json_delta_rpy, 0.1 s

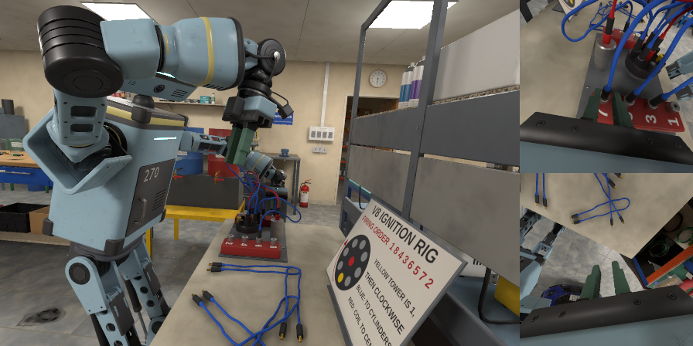R 426 -351 398, -21 -20 -96, 70 -72 0, 21. L 515 331 92, -4 -81 -58, -100 5 -1, 21. Base. Camera 512 -855 455, -7 98 -16, 100 8 5

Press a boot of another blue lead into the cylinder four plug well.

{"right": {"position": {"x": 0.7, "y": -3.8, "z": -22.5}, "rotation": {"roll": -1.7, "pitch": 1.6, "yaw": -0.8}}, "left": {"position": {"x": 0.8, "y": 12.5, "z": 9.8}, "grip": 0.26}}
